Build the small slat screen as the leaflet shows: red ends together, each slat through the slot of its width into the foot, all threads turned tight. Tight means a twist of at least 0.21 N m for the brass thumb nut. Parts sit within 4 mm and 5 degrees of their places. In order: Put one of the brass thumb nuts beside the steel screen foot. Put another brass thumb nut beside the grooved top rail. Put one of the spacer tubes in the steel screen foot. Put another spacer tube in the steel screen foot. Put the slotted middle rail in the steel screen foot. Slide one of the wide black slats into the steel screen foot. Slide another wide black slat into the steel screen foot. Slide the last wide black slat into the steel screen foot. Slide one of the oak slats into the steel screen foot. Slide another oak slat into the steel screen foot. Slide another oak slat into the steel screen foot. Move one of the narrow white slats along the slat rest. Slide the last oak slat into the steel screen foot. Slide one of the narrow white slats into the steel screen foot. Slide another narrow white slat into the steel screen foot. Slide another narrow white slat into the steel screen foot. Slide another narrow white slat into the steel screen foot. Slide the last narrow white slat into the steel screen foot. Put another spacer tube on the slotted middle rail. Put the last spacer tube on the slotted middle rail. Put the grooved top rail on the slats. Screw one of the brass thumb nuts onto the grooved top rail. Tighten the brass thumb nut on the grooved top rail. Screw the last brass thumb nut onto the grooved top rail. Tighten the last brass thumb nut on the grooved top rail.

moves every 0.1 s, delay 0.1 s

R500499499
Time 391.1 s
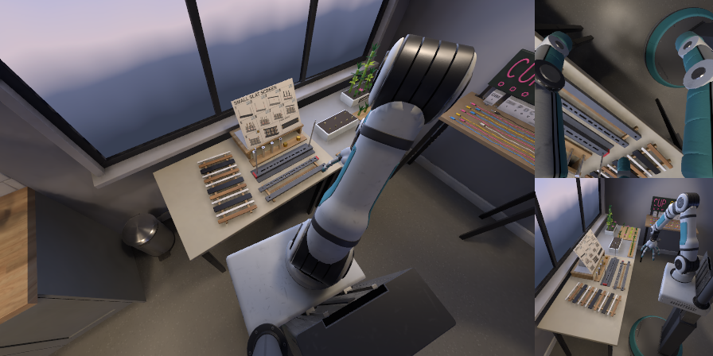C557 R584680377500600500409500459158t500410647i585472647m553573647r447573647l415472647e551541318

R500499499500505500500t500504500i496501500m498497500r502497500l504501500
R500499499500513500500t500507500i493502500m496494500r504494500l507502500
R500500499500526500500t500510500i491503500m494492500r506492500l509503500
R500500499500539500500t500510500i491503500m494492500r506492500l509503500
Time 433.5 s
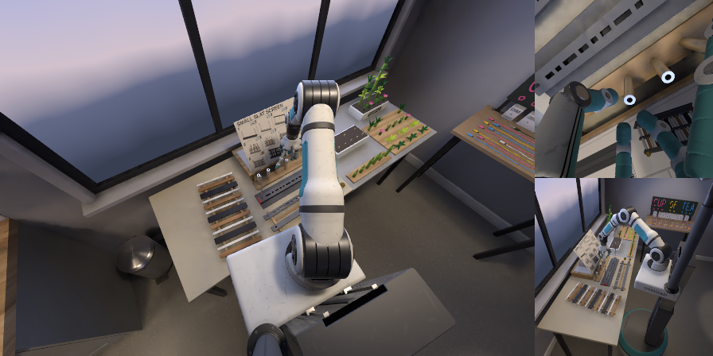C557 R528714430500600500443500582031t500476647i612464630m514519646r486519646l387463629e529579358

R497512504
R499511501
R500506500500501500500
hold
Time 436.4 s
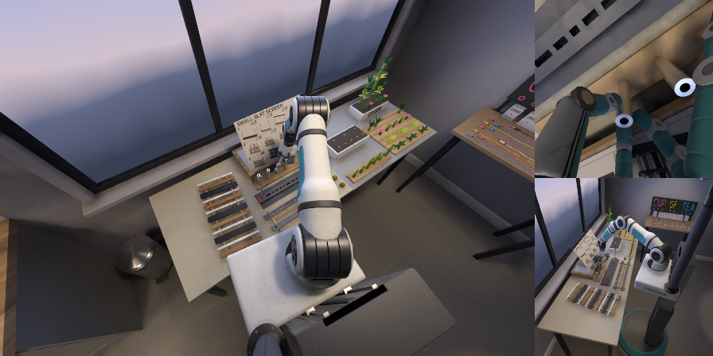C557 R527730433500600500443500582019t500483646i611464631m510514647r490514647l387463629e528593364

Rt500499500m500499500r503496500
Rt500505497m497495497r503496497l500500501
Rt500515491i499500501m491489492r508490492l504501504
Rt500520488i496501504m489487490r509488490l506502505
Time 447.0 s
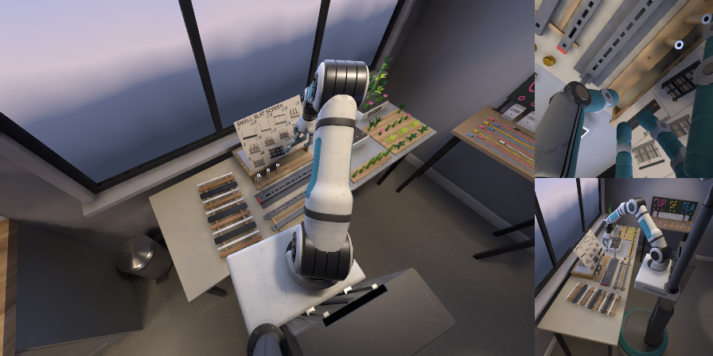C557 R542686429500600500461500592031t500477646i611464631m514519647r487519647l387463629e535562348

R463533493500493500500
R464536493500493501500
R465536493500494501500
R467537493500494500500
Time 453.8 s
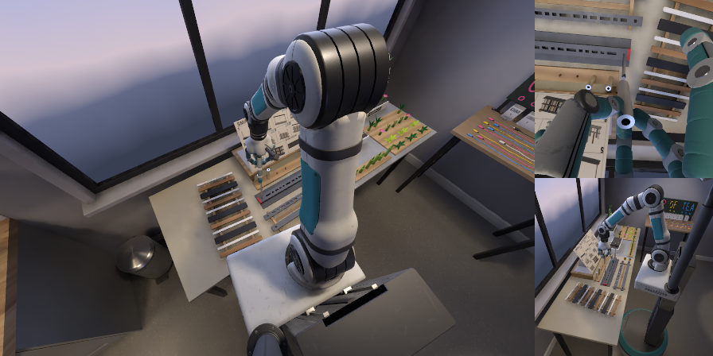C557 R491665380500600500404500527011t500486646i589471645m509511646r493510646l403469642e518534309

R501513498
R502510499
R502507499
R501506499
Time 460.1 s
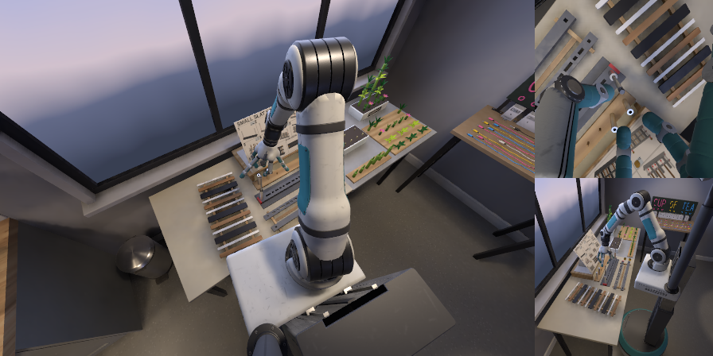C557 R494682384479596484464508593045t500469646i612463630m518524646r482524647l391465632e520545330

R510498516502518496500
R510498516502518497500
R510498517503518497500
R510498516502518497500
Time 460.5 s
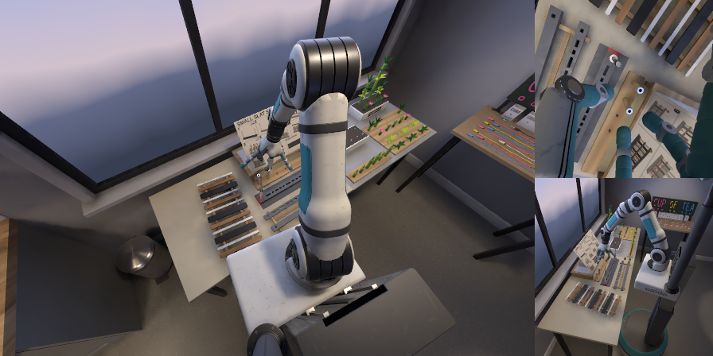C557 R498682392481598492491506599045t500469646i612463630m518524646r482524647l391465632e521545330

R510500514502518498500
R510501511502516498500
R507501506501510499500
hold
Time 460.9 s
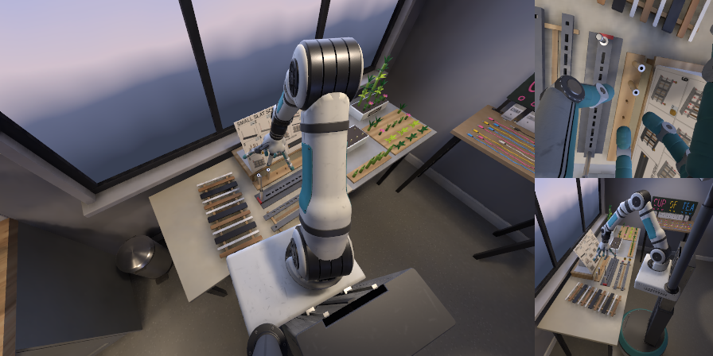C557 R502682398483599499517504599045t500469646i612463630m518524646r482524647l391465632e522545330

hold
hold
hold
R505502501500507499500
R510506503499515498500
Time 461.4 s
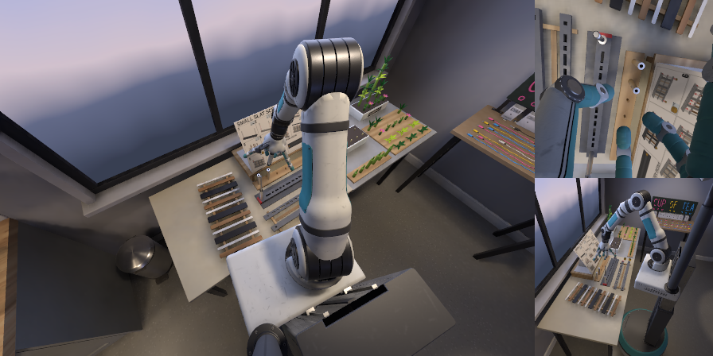C557 R502682399483599499518504598045t500469646i612463630m518524646r482524647l391465632e523546331

R512510500498518498500
R512511497498518498500
R513513495498518498500
R513514493498518498500
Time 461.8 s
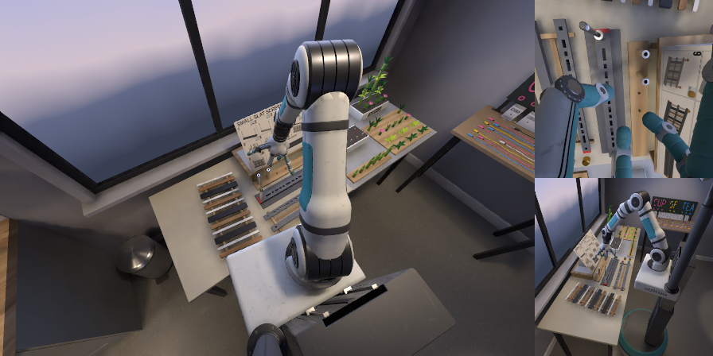C557 R506687399486599501542505591045t500469646i612463630m518524646r482524647l391465632e523547333

R512514492498518498500
R512514493498518498500
R513515493497518498500
R513515493497518499500
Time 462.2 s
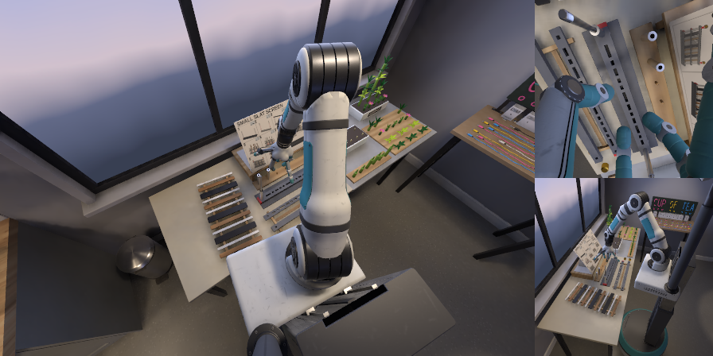C557 R512693396489599501566507575045t500469646i612463630m518524646r482524647l391465632e524549335

R512514493498518499500
R512514493499517498500
R512514493499517498500
R512514493498518498500
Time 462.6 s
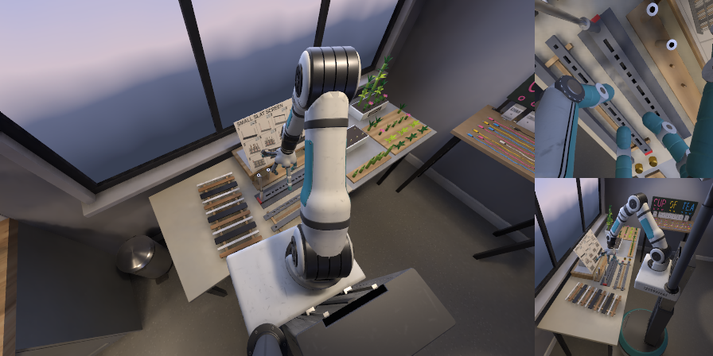C557 R517700394491600500584507554045t500469646i612463630m518524646r482524647l391465632e526552339

R513514493498518498500
R513514493499518498500
R512514492499518499500
R512514493499518499500
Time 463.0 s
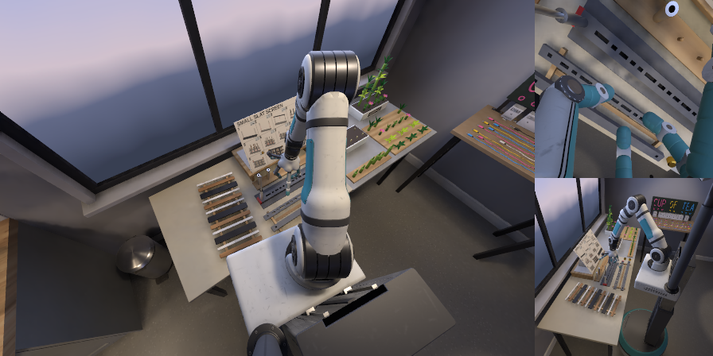C557 R523707391494600499596506528045t500469646i612463630m518524646r482524647l391465632e528555342

R512514493499518498500
R512515493499518498500
R512514493499518499500
R513514493499518499500
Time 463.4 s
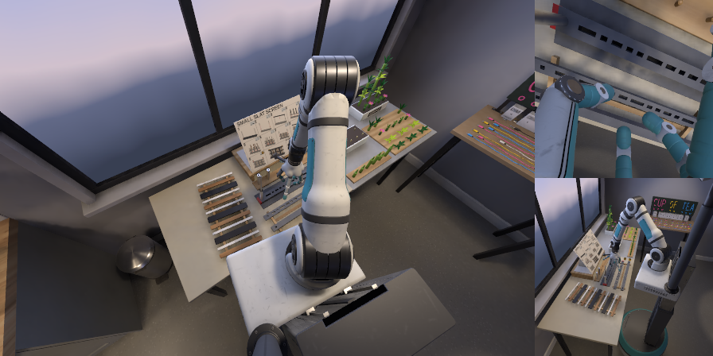C557 R528714388496600499600504500045t500469646i612463630m518524646r482524647l391465632e530559346

R512514493499518498500
R512514493499518498500
R512514493500518499500
R512515492500518499500
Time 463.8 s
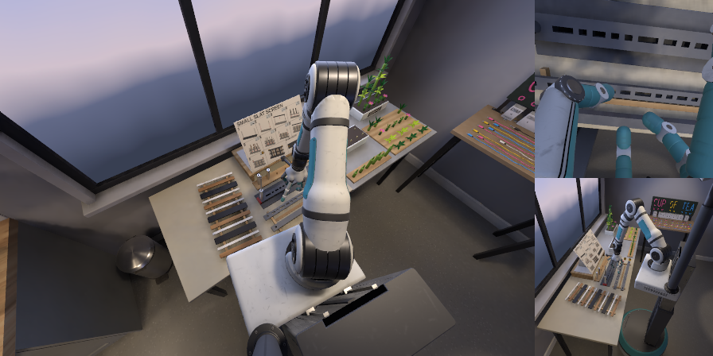C557 R533720385498600498596502472045t500469646i612463630m518524646r482524647l391465632e533563349

R512514493500518499500
R512514493500518499500
R511515494500518499500
R509516495500518498500
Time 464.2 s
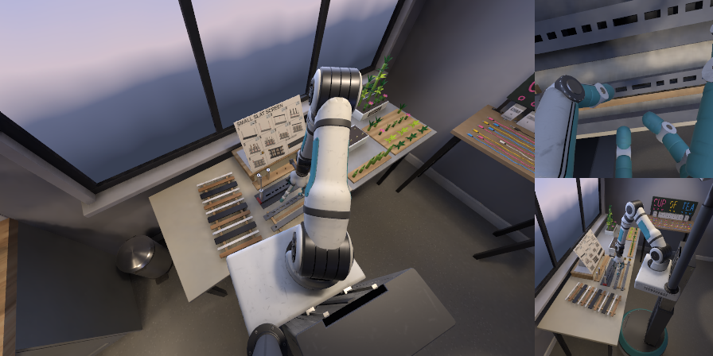C557 R539727383498600498584501446045t500469646i612463630m518524646r482524647l391465632e537568352

R505517497500517498500
R502517497501516499500
R501514498502515500500
R501510499501514500500
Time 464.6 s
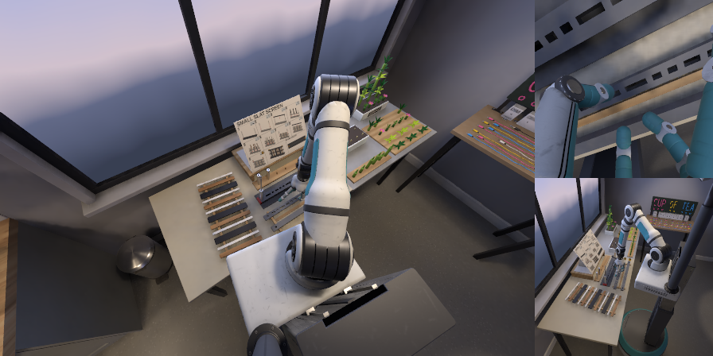C557 R541735381500600499567499426045t500469646i612463630m518524646r482524647l391465632e538574356

R500505499501509499500
hold
hold
hold
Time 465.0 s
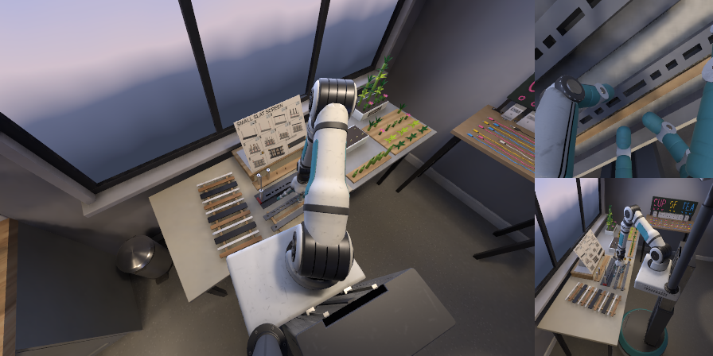C557 R541738381500600500556500417045t500469646i612463630m518524646r482524647l391465632e538576357

R501504499
R501510499
R500516499
R500519500
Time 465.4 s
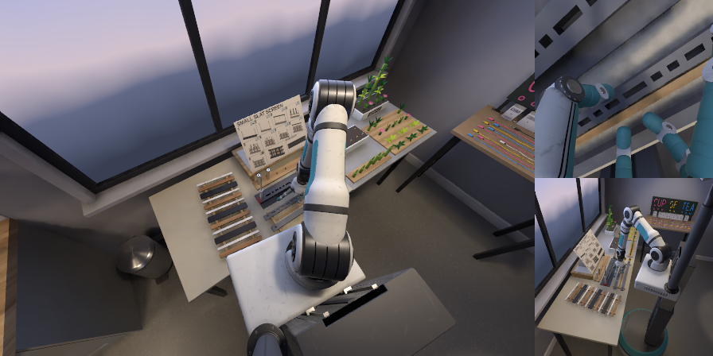C557 R541740381500600500556500417045t500469646i612463630m518524646r482524647l391465632e539579358

R500516499
R500511499
R500505499
hold
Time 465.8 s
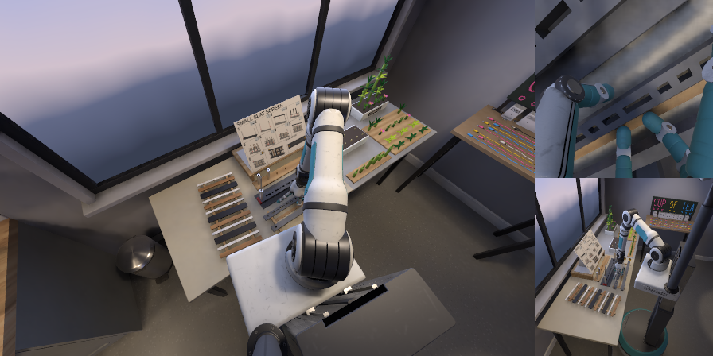C557 R541748381500600500556500417045t500469646i612463630m518524646r482524647l391465632e539585361

hold
Rt500501500m499499500r501498500
Rt500505500m497496500r503496500
hold
Rt500505500m497496500r504496500
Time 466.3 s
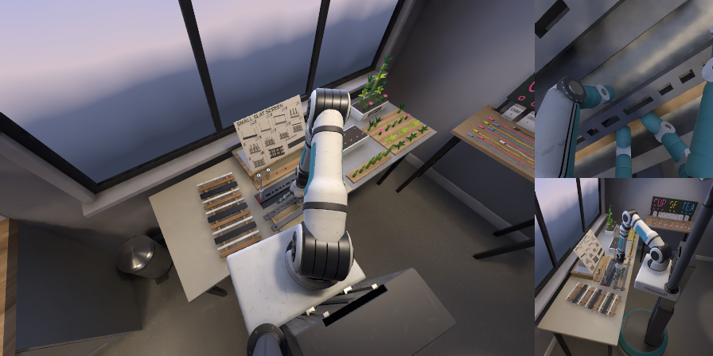C557 R541748381500600500556500417039t500472646i612463630m516522646r484522647l391465632e539585361

Rt500505500m497496500r504496500
Rt500505500m497496500r503496500
Rt500505500m497496500r503495500
Rt500501500m499499500r501498499
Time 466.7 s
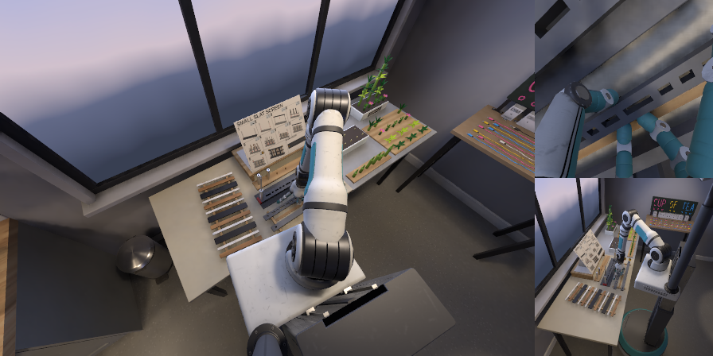C557 R541748381500600500556500417029t500477647i612463630m513518647r487518648l391465632e539585361

Rt500506496i499501501m497496497r504494496l498499498
Rt500512493i495502505m494491494r507490493l501500500
R501499499t500516491i494502505m493489493r508488492l504501503
R501495499t500515492i494502505r507488493l505502504
R500491499i494502505l504501503
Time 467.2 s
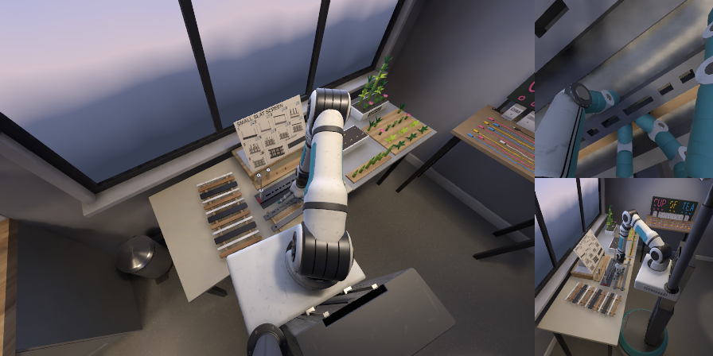C557 R541748381500600500556500417026t500478646i607465634m512517646r489517646l396466637e539586361

R500485499i494502505m495490495r505489494
R500482499i494502504l501500500
R500483500i495501504r505488494
R500488499i496501503
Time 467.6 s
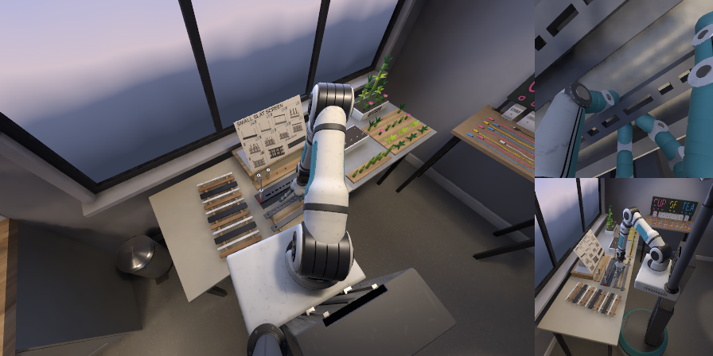C557 R541742381501600500556500417026t500478646i600468640m512517646r489517646l402468642e539581359

R500494499i496501503
Ri499500501m496490495
Ri501500499r505488494
hold
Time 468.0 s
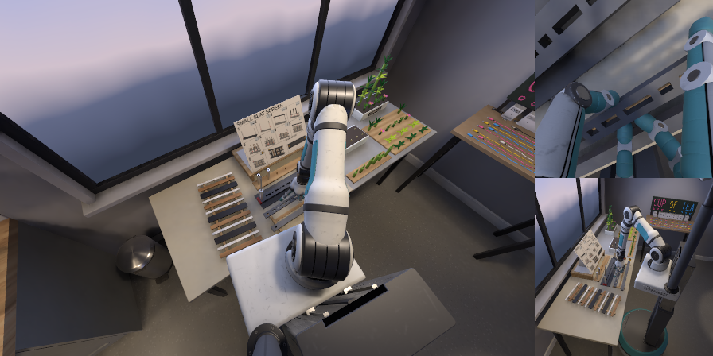C557 R541740381500600500556500417026t500478646i597468642m512517646r489517646l405469643e539578358

R500498499500499501500
R500496500500497501500
R500494501500495500500
R499490501500490500500
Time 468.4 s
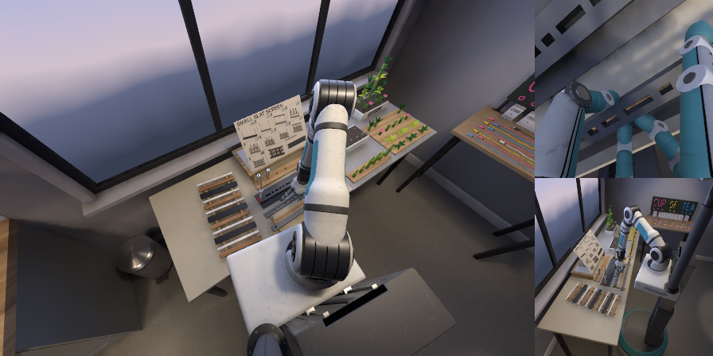C557 R541739381500600500558500419026t500478646i595469643m512517646r489517646l405469643e539578357

R498486502500486500500m497489495r504488494
R498484502500483500500
R498483502500482500500
R498483502500483500500
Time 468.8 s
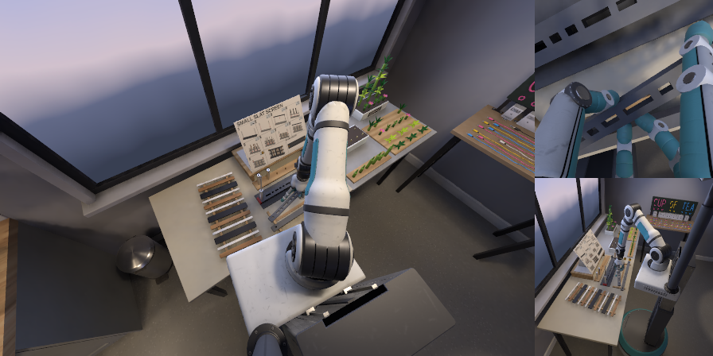C557 R540734382500600500575500434026t500478646i595469643m512517646r489517646l405469643e538574355

R498483503500483500500
R498483503500482500500
R498483502500482501500
R498483502500483501500i505498497r503487494
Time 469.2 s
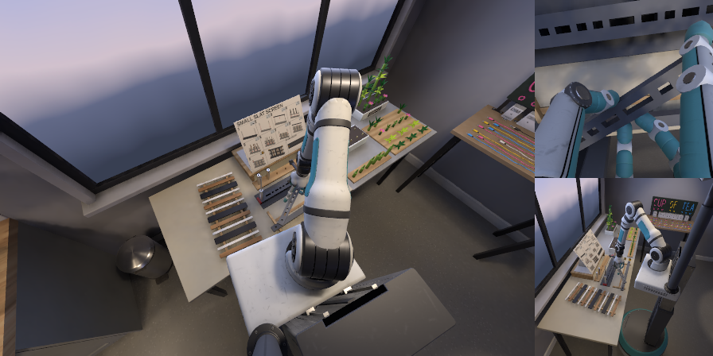C557 R539727384500600500590500457026t500478646i595469643m512517646r489517646l405469643e537568352

R499483503500483500500
R499483503500482500500
R500483503500482500500
R501483503500483500500
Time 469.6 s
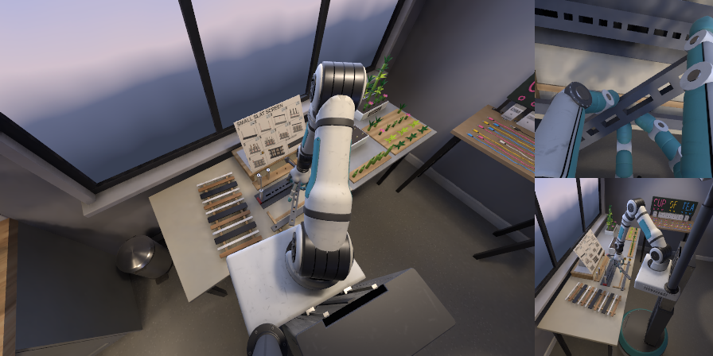C557 R539720386500600500599500483026t500478646i598468641m512517646r489516646l405469643e536563348

R501483503500483500500
R501483503500482500500
R501483504500482501500
R501483503500483501500
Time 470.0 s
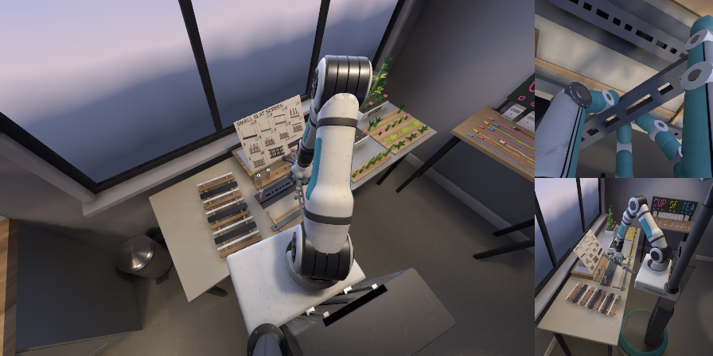C557 R539713387500600500599500511026t500478646i599468641m512517646r489516646l405469643e536558345

R501483503500483500500
R501484503500483500500m498489495r502487494
R501483504500482500500
R502483503500482500500
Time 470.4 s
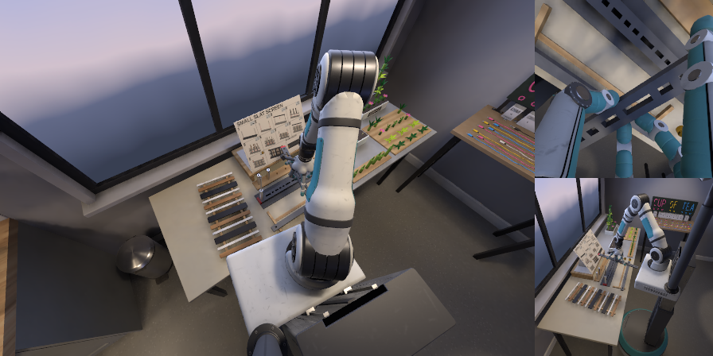C557 R539706389499600499593501537026t500478646i599468641m512517646r488516646l405469643e535554341

R502483504500483500500
R501483503500483500500
R501483504500482500500
R501483503500482500500
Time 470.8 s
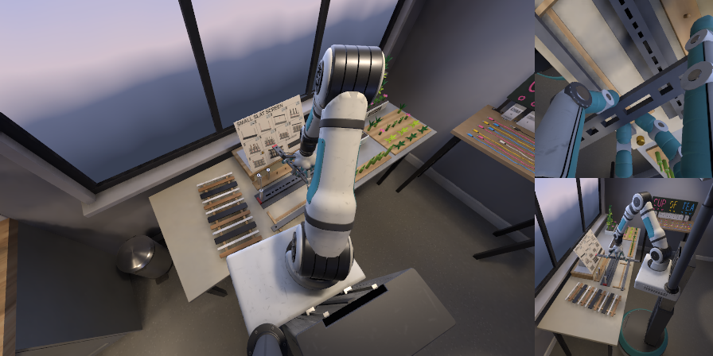C557 R540699391500600499579501561026t500478646i599468641m512517646r488516646l405469643e535551337

R501483503500483501500
R501483503500483501500
R502484503500483500500
R501484503500483500500
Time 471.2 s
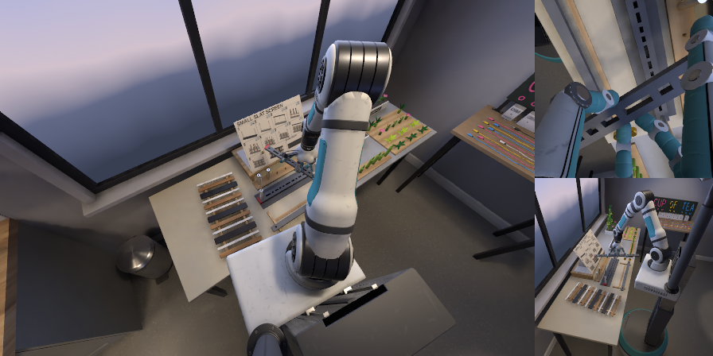C557 R540692393499600499560501580026t500478646i599468641m512517646r488516646l405469643e535548333

R500485503500482500500
R500487505500482500500m499488495
R499489505500483500500
R498492506500483500500
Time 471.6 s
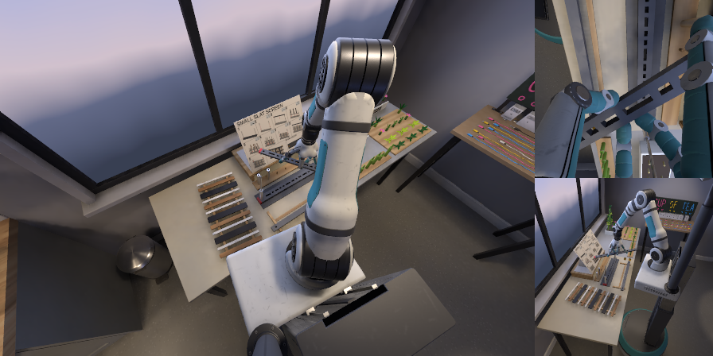C557 R540687395499600499539501592026t500478646i599468641m512516646r488516646l405469643e535545331

R497494506500482500500
R496497506500482500500
R495499507500483501500
R494500508500483501500
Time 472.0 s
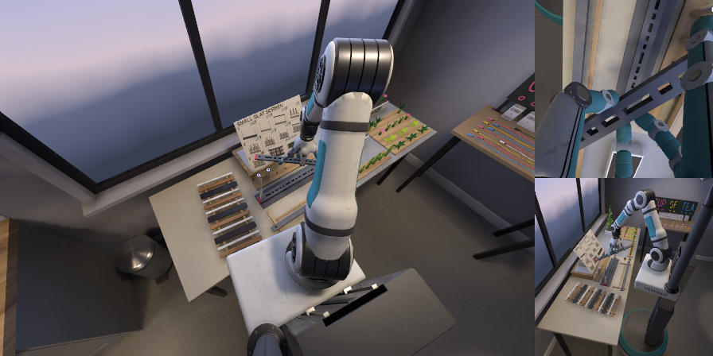C557 R539685398500600499509501600026t500478646i599468641m512516646r488516646l405469643e534546331

R495499508500483500500
R495499507500482500500
R495499507501482500500
R495499507501483500500
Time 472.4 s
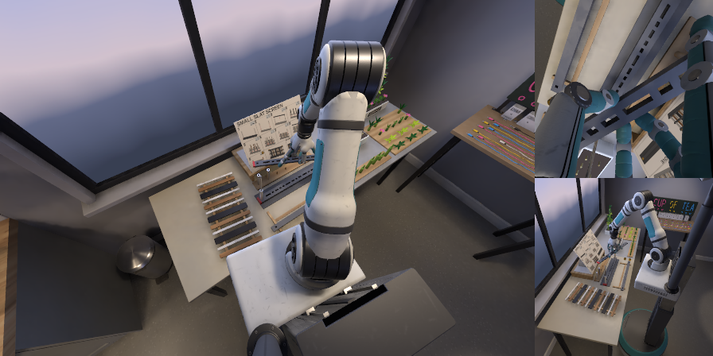C557 R536685402500600498481502598026t500478646i599468641m512516646r488516646l405469643e533548333

R495500507500483500500t500516491m499489495r502488495
R495500508500483500500
R495499508500483500500
R496499505500486501500
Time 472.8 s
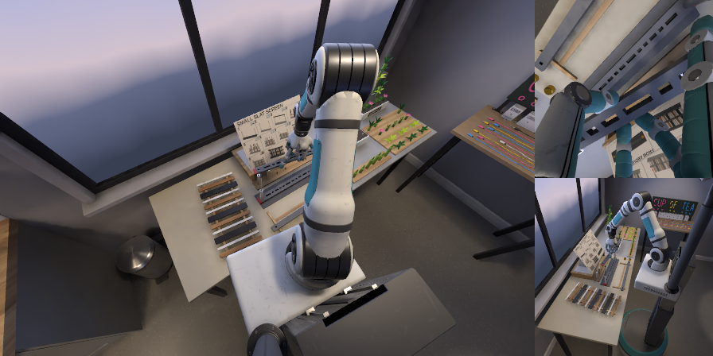C557 R534686406500600499456501590026t500478646i599468641m512516646r488516646l405469643e532549336

R497499503500491501500
R499499501500495500500
hold
hold
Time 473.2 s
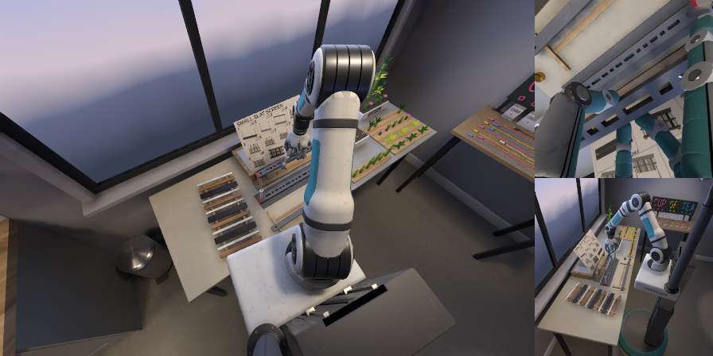C557 R533686408500600498445501583026t500478646i599468641m512516646r488516646l405469643e531550337

R500500499
R500502499501500499500
R500504499
R500506499
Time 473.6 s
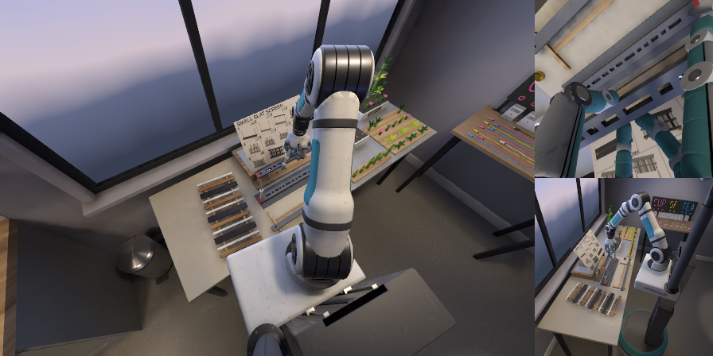C557 R532687408501600499445501583026t500478646i599468641m512516646r488516646l405469643e531551337

R500506499
R501505500m500489496r501487495
R501504499
R500502499
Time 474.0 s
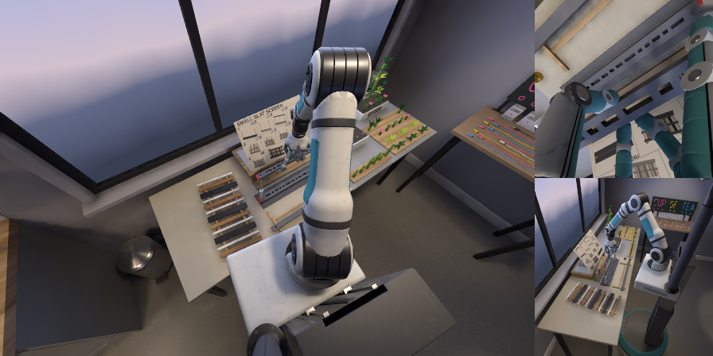C557 R533690408501600499445501583026t500478646i599468641m512516646r488516646l405469643e531552339

R500500499
hold
hold
R500501499
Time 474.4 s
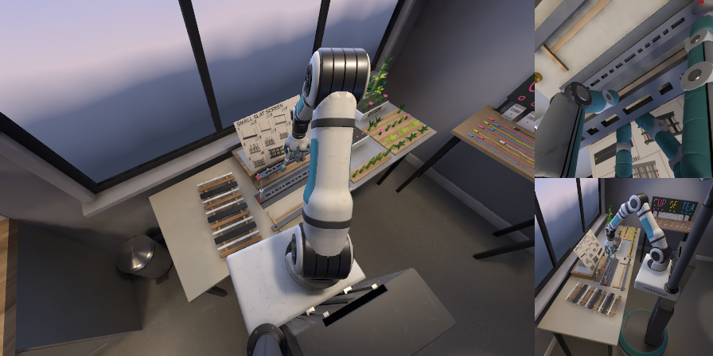C557 R532691408501600499445501583026t500478646i599468641m513516646r488516647l405469643e531553340

R500502499
R501502499
R502501500
R501500500
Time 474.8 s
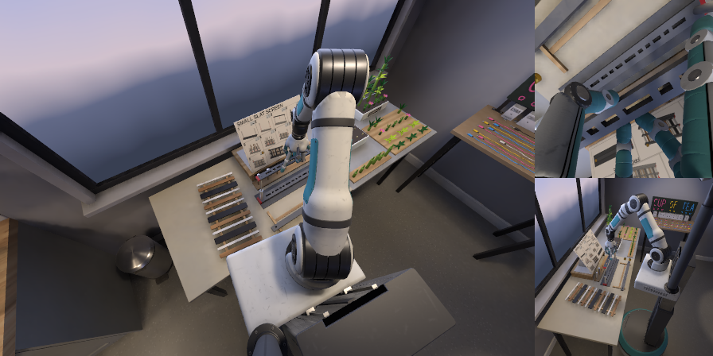C557 R533692408501600499445501583026t500478646i599468641m513516646r488516647l405469643e531553340

R499499500
R499499499
R499499498
R500499498
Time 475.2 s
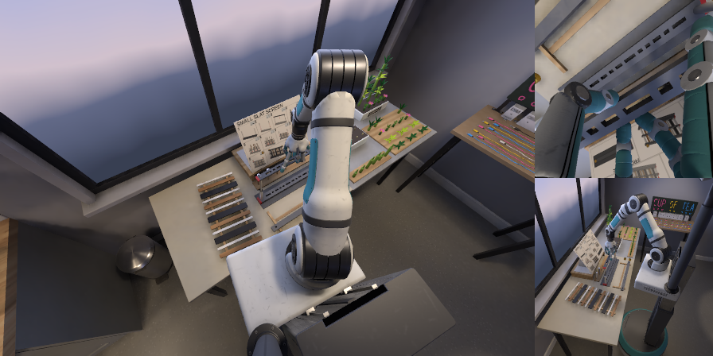C557 R532693408501600499445501583026t500477646i599468641m513516646r488516647l405469643e531554341

R501499497
R502500498
hold
R501499499500500499500
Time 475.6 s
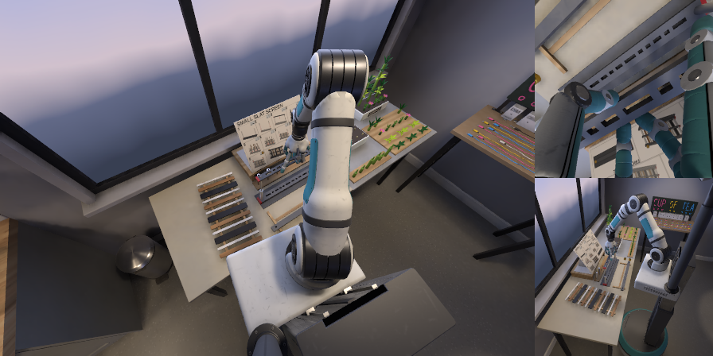C557 R533693408501600499445501583026t500478646i599468641m513516646r488516647l405469643e531554341

R500499499
hold
hold
hold
R500506499
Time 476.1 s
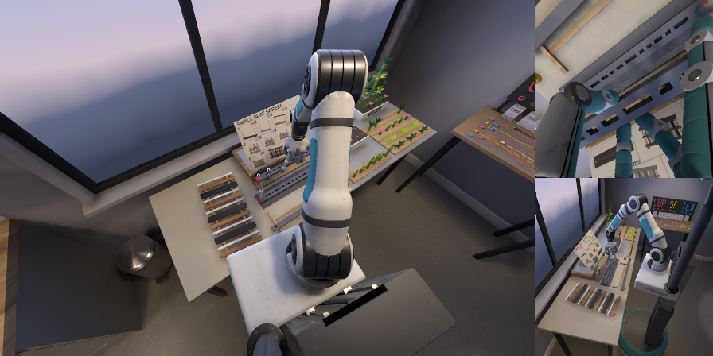C557 R533693408502600499445502583026t500477646i599468641m513516646r488516647l405469643e531554341

R500514499
R501523499
R501528500
R500531499
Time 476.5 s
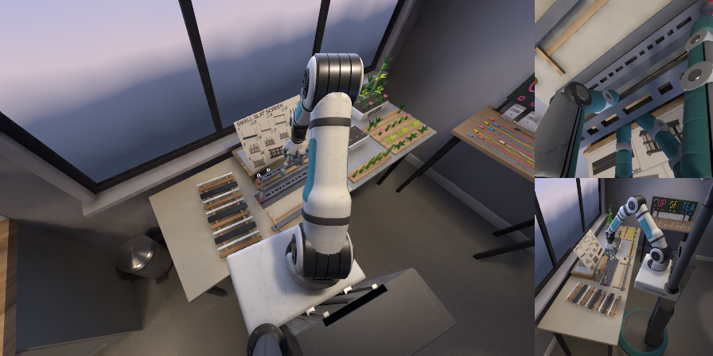C557 R532698408502600499445502583026t500478646i599468641m513516646r488516647l405469643e531558344

R500531498
R501529499
R501525499
R500519499
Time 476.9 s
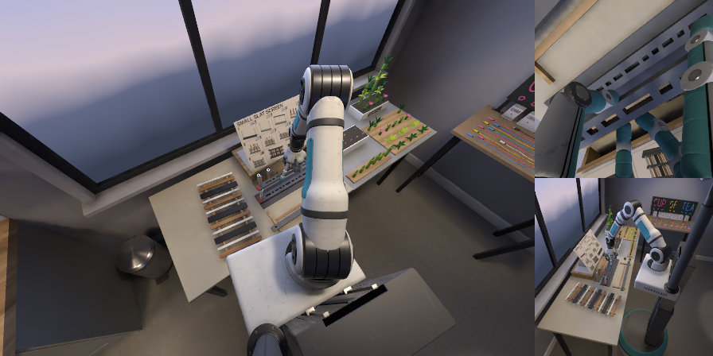C557 R533714408502600499445502583026t500478646i599468641m513516646r488516647l405469643e531567351

R500513499
R500507499
R500503499
R500501499
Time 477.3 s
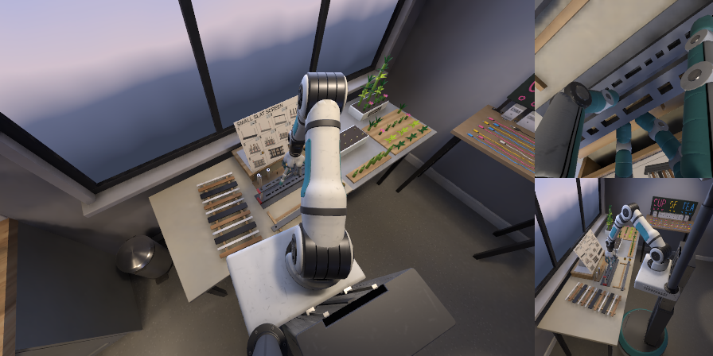C557 R533721408502600499445502583026t500478646i599468641m513516646r488516647l405469643e531572354

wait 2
Rt500509496m500495498r501494498l498499499
Rt500501500i501500500m500499500r500499500l499500500
Rt500499500m501500500r499500500
Rm501501500r499501500
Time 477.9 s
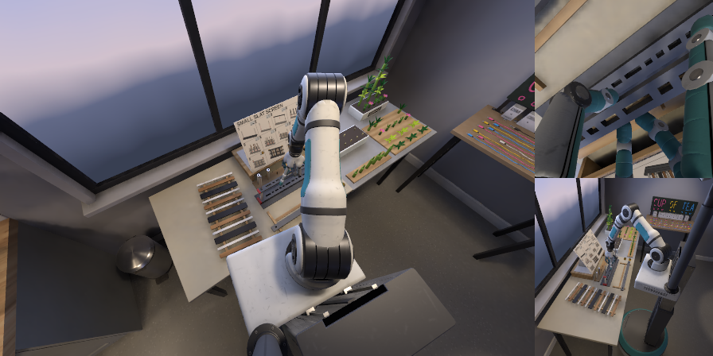C557 R532722408502600499445502583027t500476647i598468641m513517646r488517647l405469643e531572355

Rt500500499
Rt500499500m502502500r498501500l498499499
R501500499t500495500i503499498m504505500r495505500l495498496
Rt500493499i508497494m504506500r495506499l490497493
Rt500496500i510497492r497505500l486496490
